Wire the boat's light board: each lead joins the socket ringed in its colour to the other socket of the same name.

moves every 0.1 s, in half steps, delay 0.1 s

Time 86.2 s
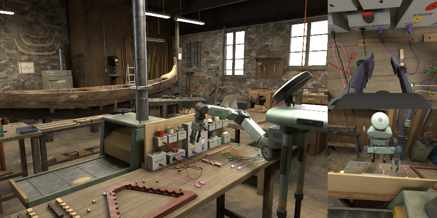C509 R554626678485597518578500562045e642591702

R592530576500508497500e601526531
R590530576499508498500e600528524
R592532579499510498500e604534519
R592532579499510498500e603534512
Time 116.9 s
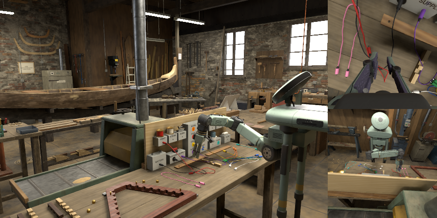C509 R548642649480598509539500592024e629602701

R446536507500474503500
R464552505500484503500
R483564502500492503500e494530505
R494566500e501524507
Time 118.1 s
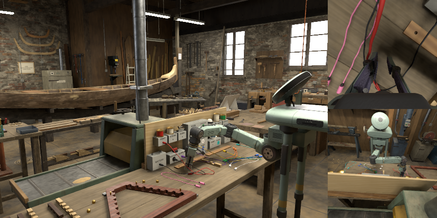C509 R535661641478597506523500597024e617614697

hold
hold
hold
hold
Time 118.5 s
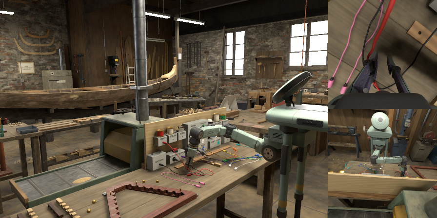C509 R535661640478597506523500597024e615614696

hold
R492500494500514500504
R482502489500528500500e479484479
R471502482500544500500
R466502479501552502500
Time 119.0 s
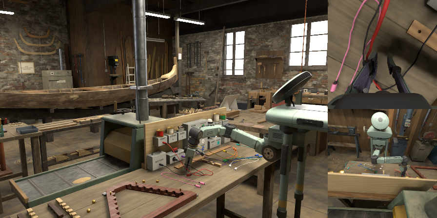C509 R533661638478597507532500595028e613612694

R470502481501546502500
R481502487500532500500
R492500494500516500500
hold
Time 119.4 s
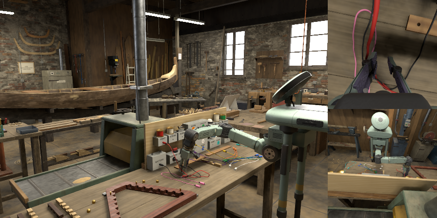C509 R527661635482597514561500579028e605610686

hold
hold
hold
R509496511498496501500
R520490520498492501500
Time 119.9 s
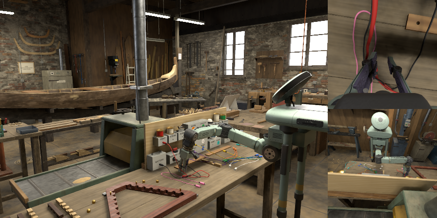C509 R527661635482597515562499579028e605610686

R530482532500490500500e536492532
R537476534500486500500e543486534
R531460523500486500500e536484527
R521444509500486500514e522476510
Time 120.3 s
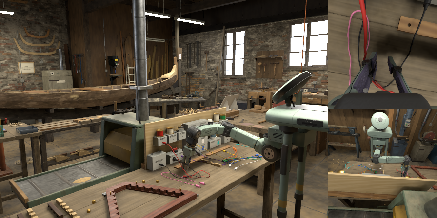C509 R533658640480597513556500583028e612609692

R509432489500486500500e505470493
R503428482500488500500e497468484
R498442483499490498500e493474482
R498464489499494498500
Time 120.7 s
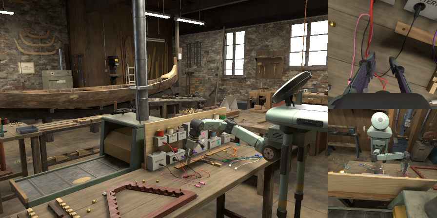C509 R535645639478597511547501588041e614603692

R499484496
R500494497
hold
hold
hold
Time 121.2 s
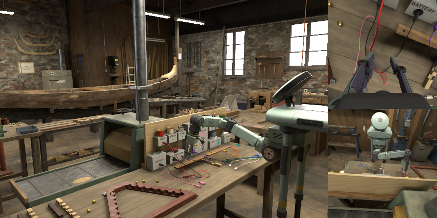C509 R535640638479597510545501589042e614601691

R493506492499498496486
R486514481496498490500
R474524467491498481500
R466530455489496475500
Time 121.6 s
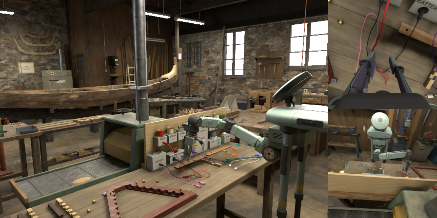C509 R532642634486599506544500590029e608603687

R468530457490496477500
R476526466493498482500
R484528482496498490500e478512477
R495532494
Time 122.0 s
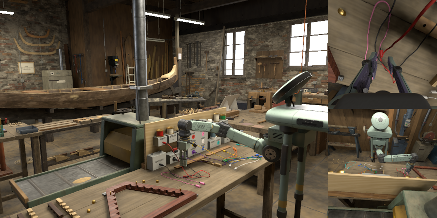C509 R527647627499600501542500591028e600607679

R500540500
R501546502
R500548500
R500548500
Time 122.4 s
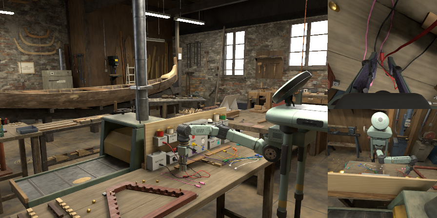C509 R527656627500600501542499591028e599611679

R500544500e501518507
R500542500e498516504
R500530500e501512504
R500520500
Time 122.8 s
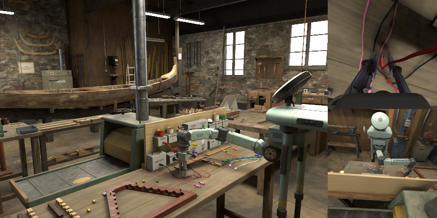C509 R527666627500600501542499591028e599616680

hold
hold
R500504500499500498480
hold
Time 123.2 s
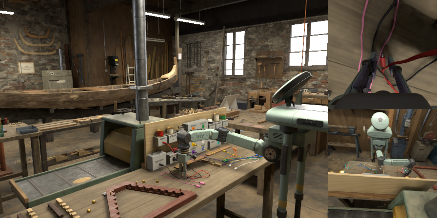C509 R527667627500600501542500591028e599616681

hold
hold
hold
hold
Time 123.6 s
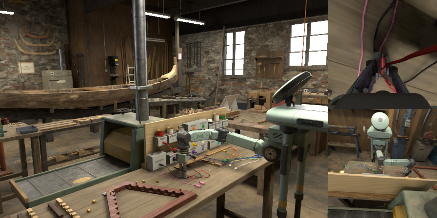C509 R527667627500600500542500591014e599617681

hold
R500502503503500500495
hold
R500502500500500500500
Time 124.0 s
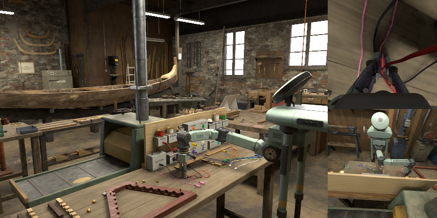C509 R527667627500600501542499591013e599616680

hold
hold
hold
R500482500
R501456502500502500500
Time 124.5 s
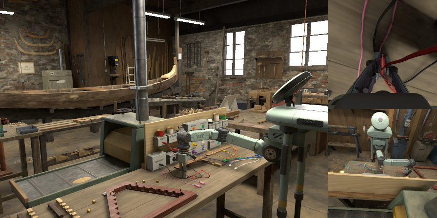C509 R527666627500600500542500591013e599616680

R505420503500504506500e513460502
R512400505496506511500e523448512
R519394510494510518500e538448525
R523398512494514521500e546454532
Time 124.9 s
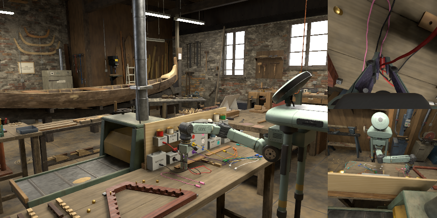C509 R529650628494600499545504589013e601609681

R527396516493518525500e553458536
R529390515492520528500e557456535
R532392515492520528500e557456530
R532390515494520527500e557454522
